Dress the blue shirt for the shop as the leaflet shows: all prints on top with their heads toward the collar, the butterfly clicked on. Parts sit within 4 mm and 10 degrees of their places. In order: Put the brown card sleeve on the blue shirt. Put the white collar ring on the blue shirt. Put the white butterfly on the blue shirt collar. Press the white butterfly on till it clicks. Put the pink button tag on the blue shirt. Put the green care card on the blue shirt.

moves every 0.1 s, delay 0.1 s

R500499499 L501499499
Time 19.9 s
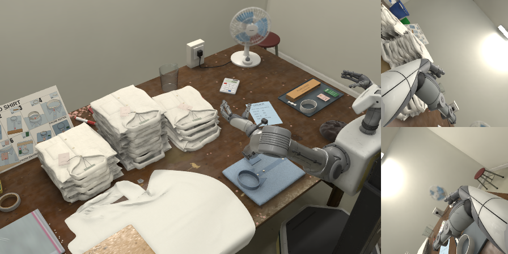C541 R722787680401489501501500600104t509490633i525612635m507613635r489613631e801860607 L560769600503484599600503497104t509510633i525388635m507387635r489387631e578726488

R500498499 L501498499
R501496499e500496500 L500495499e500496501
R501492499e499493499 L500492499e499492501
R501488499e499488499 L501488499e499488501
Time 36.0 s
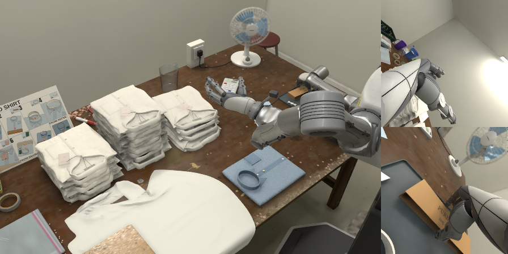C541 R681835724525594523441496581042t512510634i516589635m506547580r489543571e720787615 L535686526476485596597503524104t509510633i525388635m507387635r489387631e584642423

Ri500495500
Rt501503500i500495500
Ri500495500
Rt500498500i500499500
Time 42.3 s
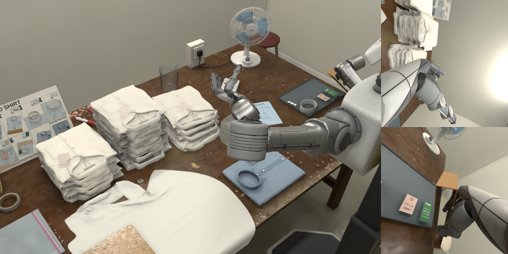C541 R726808707531594515466496594026t513519634i517575635m507547575r489544566e739783595 L539698556512454588560433457104t509510633i525388635m506387635r489387631e542667427

Rt498503499 L514530498499513461500e495556481
Rt498503499 L515534498496512460500e497559482
Rt498503499 L515539497493510459500e500564487
Rt498503500e499500500 L514543497491507460500e502567490
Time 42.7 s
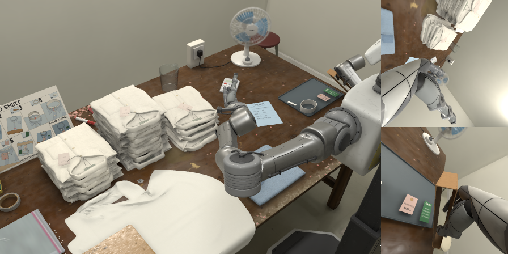C541 R726808707531594515466496594026t513519634i517575635m507547575r489544566e739783595 L544710556501451587512414451104t509510633i525388635m506387635r489387631e539691418

Rt498503500 L514546497488505460500e505568494
Rt498503500 L514549497486503460500e508568499
Rt498503500 L511553496482499462500e511568504
Rt498503500 L513554495481496463500e514566508
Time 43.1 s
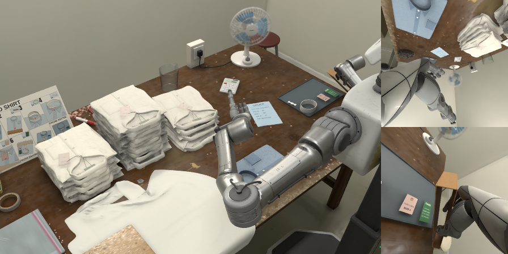C541 R726808707531594515466496594026t513519634i517575635m507547575r489544566e739783595 L549734555480474595450419468104t509510633i525388635m506387635r489387631e542719415

Rt498503500 L512554494479493464500e516562513
Rt498503499 L512554494478491465500e517559517
Rt498503499 L512553493477488466500e519555520
Rt498503499 L512551491476485468500e521552523
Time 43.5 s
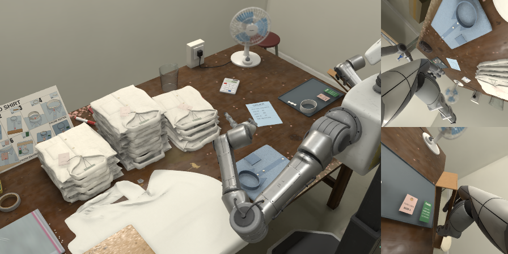C541 R726808707531594515466496594026t513519634i517575635m507547575r489544566e739783595 L554759552467517593417448480104t509510633i525388635m506387635r489387631e550747419

Rt498503500 L513547490476484470500e522547525
Rt498503500 L514543490476483472500e522543526
Rt498503500 L515538490477483474500e522538527
Rt498503500 L516533490478483476500e521534527
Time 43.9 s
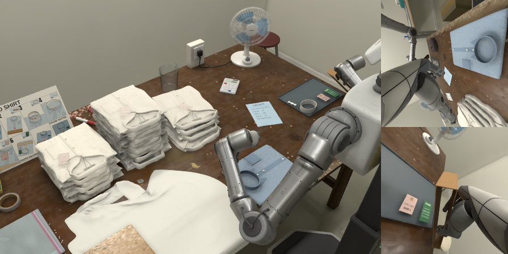C541 R726808707531594515466496594026t513520634i517575635m507547575r489544566e739783595 L558778548464557574407476473104t509510633i525388635m506387635r489387631e560768428

Rt498503500 L517528490479483478500e520529526
Rt498503500 L517524491481484481500e519525525
Rt498503499 L515519492483485484500e518521523
Rt498503499 L514515493485487486500e515517520
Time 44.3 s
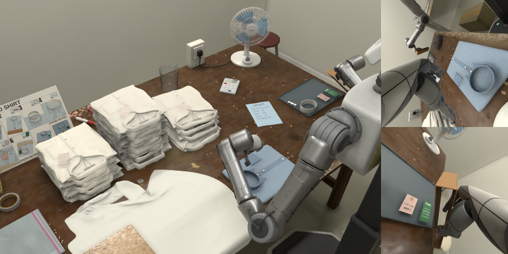C541 R726808707531594515466496594026t513519634i517575635m507547575r489544566e739783595 L567794543474587541412496453104t509510633i525388635m506387635r489387631e570781438

Rt498503499 L512511494487490489500e512513517
Rt498503500 L510508495490492492500e509510514
Rt498502500 L507505496493494494500e506506510
Rt498502500 L504502497496497496500e504504507
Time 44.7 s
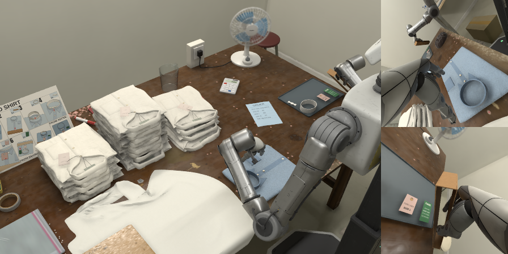C541 R726808707531594515466496594025t514520634i517575635m507547575r489544566e739783595 L572799540483596522420500440104t509510633i525388635m506387635r489387631e577788444

Rt498503500 Le501501504
Rt498503500 L501500499
Rt498503500
Rt498503499
Rt498503499
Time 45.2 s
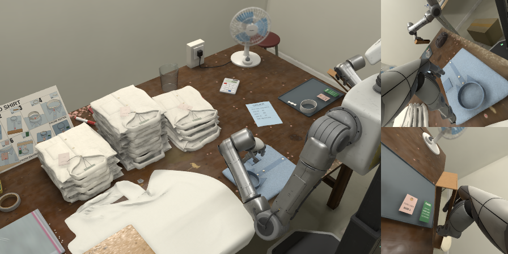C541 R726808707531594515466496594025t514520634i517575635m507547575r489544566e739783595 L573799540485597519421500439104t509510633i525388635m506387635r489387631e578789446

Rt498503499
Rt498502500 L500499498
Rt498502500
Rt498502500 L500499498
Rt498503500
Rt498503500
Rt498503500
R495495499500498500500t498503500
R485488498500495500500t498503499
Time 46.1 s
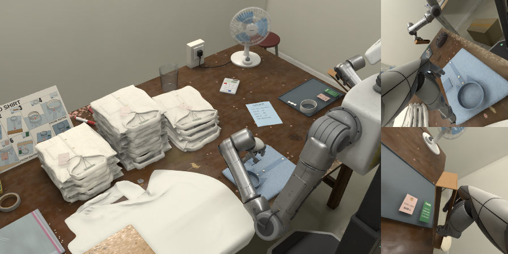C541 R726808707531594515466496594026t513519634i517575635m507547575r489544566e739783595 L573799539485597520421500439104t509510633i525388635m506387635r489387631e578788446

R473481496500491500500t498503499
R463477492500488500500t498503499
R456475485500485500500t498502500
R451475478500483500500t498502500
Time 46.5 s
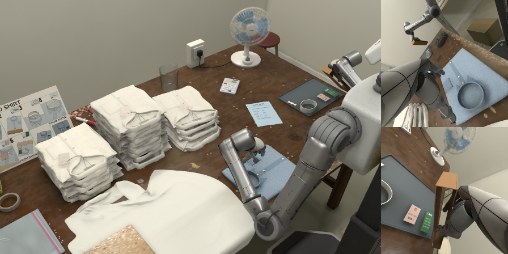C541 R713800705528594520452496588025t514520634i517575635m507547575r489544566e738782597 L573799539485597519421500439104t509510633i525388635m506387635r489387631e578788446

R449477472500481500500t498502500
R449480467499481501500t498503500
R450484462499481501500t498503500
R452487459499480501500t498503500
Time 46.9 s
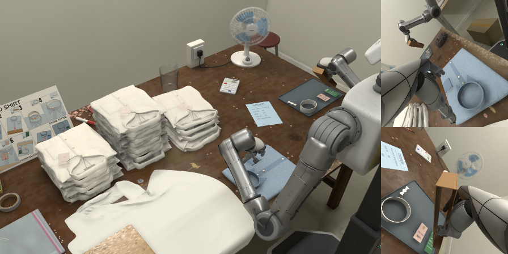C541 R691791694523594527430496572026t513519634i517575635m507547575r489544566e737783597 L573799539485597519421500439104t509510633i525388635m506387635r489387631e578788446

R453489457499480501500t498503499
R455490456499480500500t498503499
R457493454499480500500t498503500e492505496
R458495452499480501500t498502500e491506494
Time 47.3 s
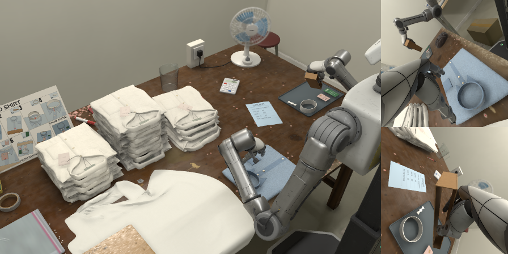C541 R671787676514593532412497548025t514520634i517575635m507547575r489544566e736784595 L573799539485597519421500439104t509510633i525388635m506387635r489387631e578788446

R460497451499480501500t498502500e492506494
R462498449499480500500t498503500
R463501448499480500500t498503500
R464502447499480501500t498503499
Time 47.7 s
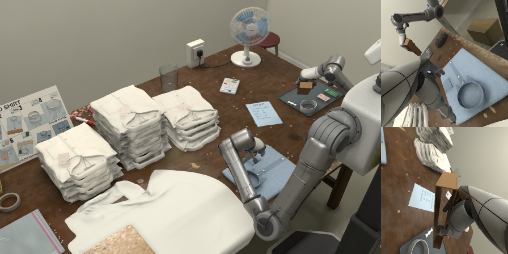C541 R653786655505593535402497521026t513520634i517575635m507547575r489544566e733787592 L573799539485597520421500439104t509510633i525388635m506387635r489387631e578789446

R466505446498479501500t498503499e492506492
R469507445499479500500t498503499e492506491
R472509444499479500500t498502500e493506490 L501503499
R475512444499479501500t498502500i500497500e495506489 L501512499
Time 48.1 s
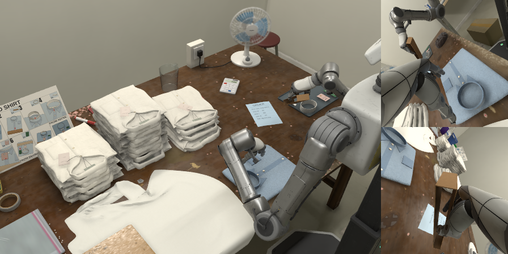C541 R639788632494594535400497491025t514520634i517575635m507547575r489544566e730789589 L573799539485597520421500439104t509510633i525388635m506387635r489387631e578788446

R480514446499480501500t498502500e498506488 L501519499
R485516450499481500500t498503500e501505488 L501521499
R490517455499483500500t498503500e504504488 L502521499
R495517461499485501500t498503500e507503488 L502521499500499500500
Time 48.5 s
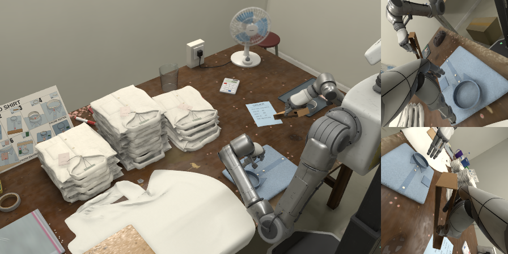C541 R630795610485594532407498463025t513520634i516575635m507547575r489544566e729792583 L573808539485597519421500439104t509510633i525388635m506387635r489387631e582789443

R499516468499487501500t498503499e509503490 L501521499
R503515474499489500500t498503499e510501492 L501522499
R504513479499491500500t498503499 L502520499
R504510485499494500500t498502500 L501518499
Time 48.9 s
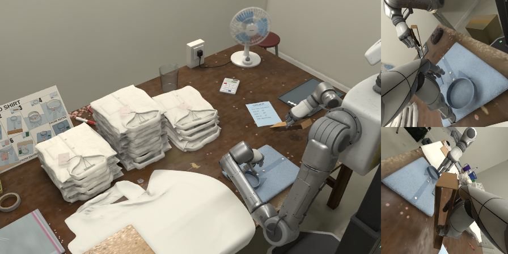C541 R629802597479594528415497447025t514520634i516575635m507547575r489544566e733793579 L573817539486597519421500439104t509510633i525388635m506387635r489387631e586791442

R503507490499496500500t498502500 L501513499
Rt498502500 L501506499
Rt498503500
Rt498503500
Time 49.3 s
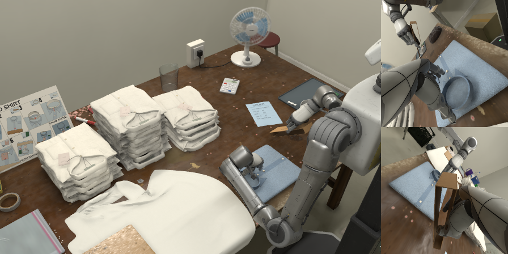C541 R630804594478594526418497443025t513519634i516575635m507547575r489544566e736793577 L573822538485597519421500439104t509510633i525388635m506387635r489387631e589791441

Rt498503500
Rt498503499
Rt498503499
Rt498503499
Rt498502500
Rt498502500
Rt498502500
R501500500t498503500 L501499500
Rt498503500
Rt498503500
Rt498503499 L501499500
Rt498503499
R501500499t498502500 L501500500
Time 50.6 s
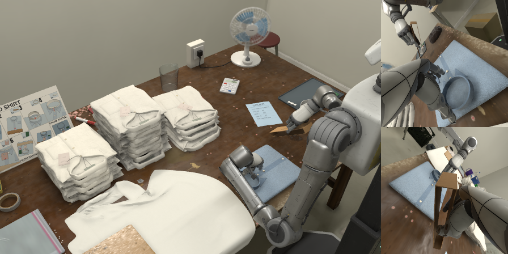C541 R630804594478594526418496443025t514520634i516575635m507547575r489544566e736793577 L573822539485597519421500439104t509510633i525388635m506387635r489387631e589791441

R502507499501499500500t498502500 L501506500
R503515499501497500500t498502500 L501513500500501500500
R503519498500497501500t498503500 L502516500
R504519497500497501500t498503500 L502516500
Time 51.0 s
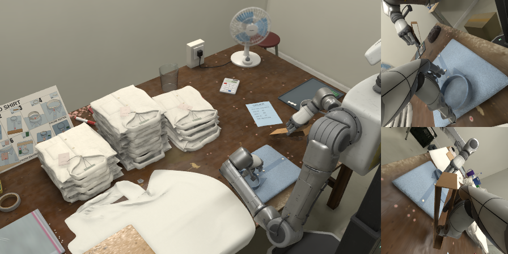C541 R631809594478594526419497441025t513519634i516575635m507547575r489544566e737792576 L573826539486597519421500439104t509510633i525388635m506387635r489387631e589791441

R507518494t498503499 L501514500
R509517490t498503499e510502484 L501512499t500499500i500501500m500501500r500501500
R510516488t498503499e510502481 L501507499t501495501i500505501m500505500r500505500
R509517487t498502500 Lt501494500i500508500m500508500r500508500
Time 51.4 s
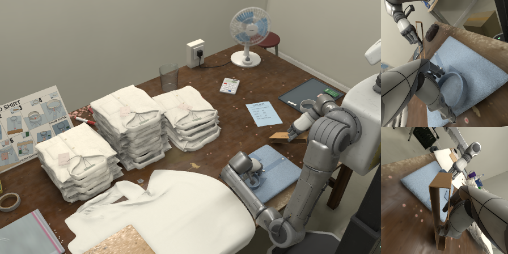C541 R633817591476594525420496439025t514520634i516575635m507547575r489544566e742792572 L573832539486597519421500439104t509509633i525389635m506388635r489388631e591792441

R509518489t498502500 Lt501494500i500505500m500510500r500505500
R508520490t498502500 Lt501496500i500504500m500505500r500505500
R507520492t498502500 Lt500496501m500501500r500506500
R506520492t498503500 Lt500482502i500509501m500503500r500506500
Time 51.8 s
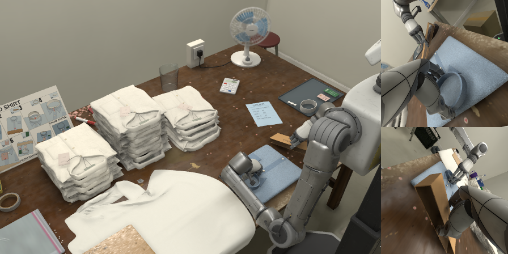C541 R637825586476594526420496439026t513519634i516575635m507547575r489544566e747792565 L573832539486597519421500439091t510503633i525396636m506397635r489396631e591792441

R506521493t498503500 Lt501467500i499517501m500508500
R505520494t498504500e503500489 Lt502457497i499523501m500512500
R504517496t498504499e501501491 L500499499501500498500t502459497i498524501m500513500
R503514498t498504499e500501494 L498499498503500497500t502460496i498525500m500514499r500502500
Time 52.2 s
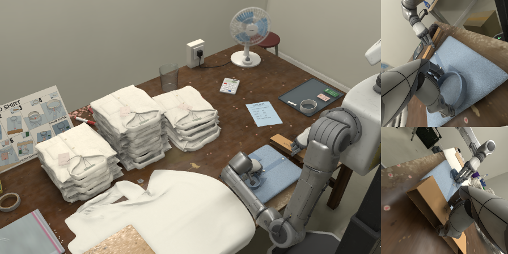C541 R638834584476594526421496439026t513519634i516575635m507547575r489544566e749792560 L573832539486597519421501439086t510499634i525397636m507396635r489400631e591792441

R502508499t498504499e500500498 L498499498502500497500t501462497
R501502499t498503500 Lt501463497r500506500
Rt498503500 Lt501464497i498524500
Rt498503500 Lt501465498i498523501
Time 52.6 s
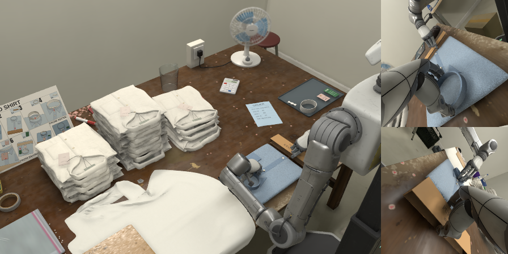C541 R639837583476594526420496439026t513519634i516575635m507547575r489544566e750792558 L573832539488597521421504439086t510499634i525397636m507397635r489402631e591792440

Rt498504500 Lt501466498i498522501m499513500r500502500
Rt498504500 Lt500468499i498520501m499512500
Rt498503499 Lt500469499
R501501499500499499500t498503499 Lt500469499
R501503498500498499500t498503499 Lt500469499
R502504498500497500500t498503500 Lt500469499
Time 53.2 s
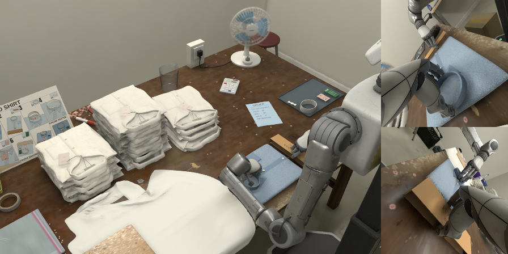C541 R639837583477594526421497439026t513519634i516575635m507547575r489544566e750792559 L573832539488597521421503439086t510499634i525397636m506397635r488402631e591792440

R502504497t499503500 Lt500469499
Rt499501500i500499500 Lt500469499
R501501499500499500500t500500499i500501500 Lt500470499
Rt500499500 Lt500470499r501502500
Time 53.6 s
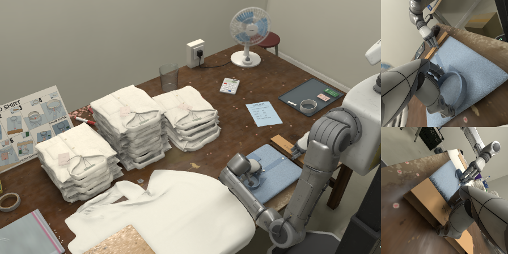C541 R639839582476594525423497437027t513518634i516576635m507547575r489544566e750792560 L573832539488597521421503439086t510499634i525397636m506397635r488402631e591792440

Rt500499500i500501500 Lt499470499i498520501m500511500
Rt500498500i500501500 Lt499470499
Rt499497500i500503500 Lt499470499
Rt499496500i500503500 Lt499470499
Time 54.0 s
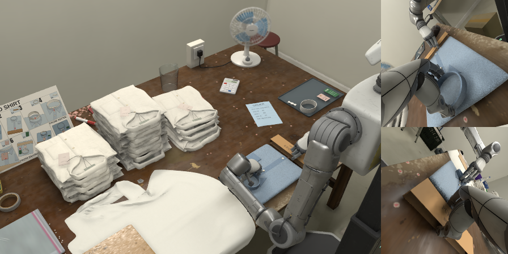C541 R639839583476594525423497436029t513517633i516577635m507547575r489544566e751792560 L573832539488597521421503439086t510499634i525397636m507396636r489402631e591792440

Ri500503500 L501500499501500499500t499470499
R500499499i500501500 Lt499470499
Ri500501500 Lt499470499
Rt500498500i500505500m500500502r500500502 Lt499470499
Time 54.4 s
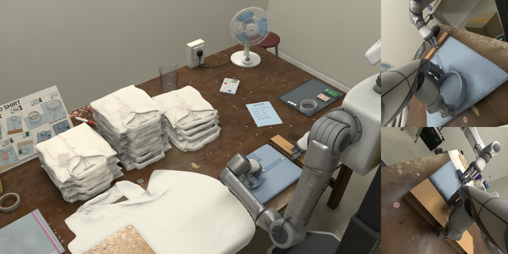C541 R639839583476594525423497436034t513514633i516580635m507547575r489544566e751792560 L573832539488597521421503439086t510499634i525397636m507396636r489402631e591792440

Rt500500501i500506500m500500503r500500503 Lt499470499
Rm500500504r500500504 Lt499470499
Ri500503500 Lt499470499
Rt500499500i500503500m500500502 Lt499470499
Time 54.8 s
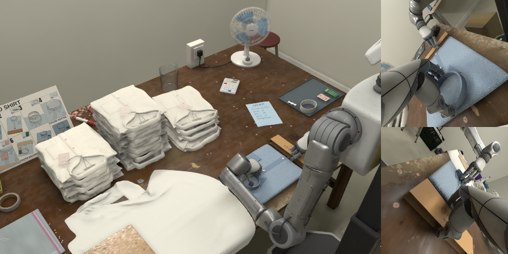C541 R639839583476594525423497436037t512513634i516586635m507547579r489544570e750792560 L573832539488597521421503439086t510499634i525397636m507396636r489402631e591792440

R501499500 Lt499470499
R501498500t499495500i500504500r500500501 Lt499470499
R500497499t500497500i500502500 Lt499470499
R500497499t499495500i500505500 Lt499470499
R500496499t500498500i500503500 Lt499470499
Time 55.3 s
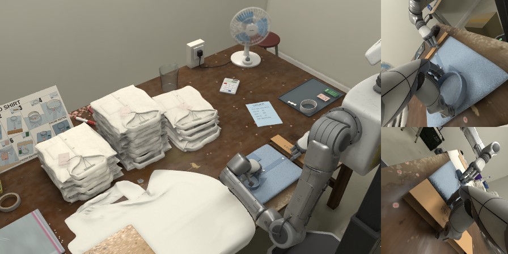C541 R639838583476594525423497436043t512510634i516590635m507547580r489544571e751792560 L573832539488597521421503439086t510499634i525397636m507397636r489402631e591792440

R501496500t499496500i500508500 Lt498470499
R501496500i500507500 Lt498470499
R500491501499501501500i500504500 Lt498471499i498519501
R498485502498502502500i500503500 Lt498470499
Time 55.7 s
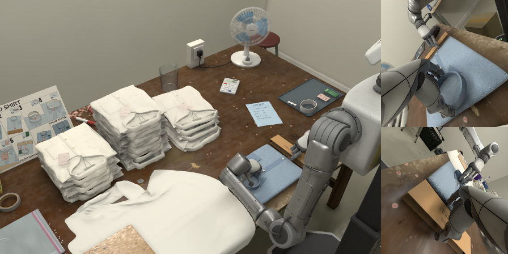C541 R640837583476594525423497436050t511506634i516596636m507547580r489544571e751792561 L573832539488597521421503439086t510500634i525397636m507397636r489402631e591792440

R496485504497503503500 Lt498471499
R494489507496504504500 Lt498471499
R494492509496505504500i500499500 Lt498472499
R495493507497504503500 Lt498472499
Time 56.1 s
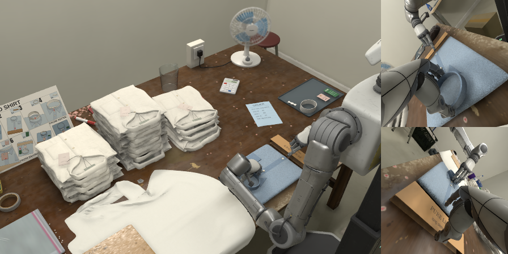C541 R637831585472594521420490441051t511505634i516598636m507547580r489544571e751791562 L573832539488597521421503439086t510500634i525397636m507397636r489402631e591792440

R497495504498502502500 Lt498472500i498518501
Lt498473500i498517501m500510500
Lt498474500
Lt498473500
Lt498473500r500501501
Lt498473500
L501499500t498472500r500503500
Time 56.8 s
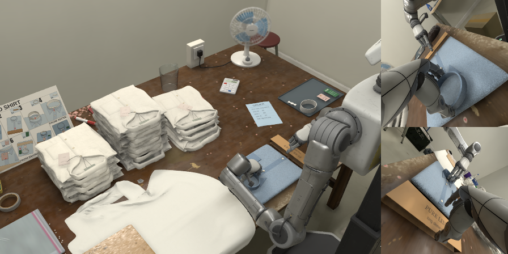C541 R636830587471594520419486443051t511505634i516597636m507547580r489544571e750792563 L573832539488597521421504439086t510500634i525397636m507397636r489402631e591792440

L504499506501501499500t498472499m500510499
L507499513501502499500t498472499
L509499515t498471499i498517500r501500500
L509499512501501499500t498472500i498517501r501499500
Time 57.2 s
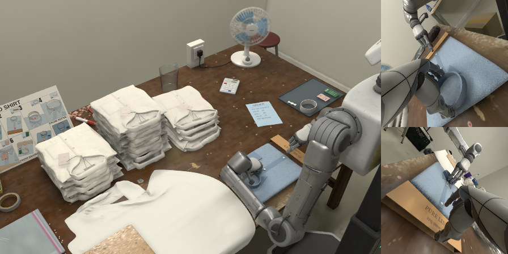C541 R636830587471594520419487443051t511505634i516597636m507547580r489544571e750792563 L575832542488597521420503441086t510501634i525398636m507398636r489403631e591792442

L510499508t498473500i498515501m500508500
L510499507t497475500i498514501m500507500r500502500
L510499506501501498500t497476501i498513501
L509499506t497477501
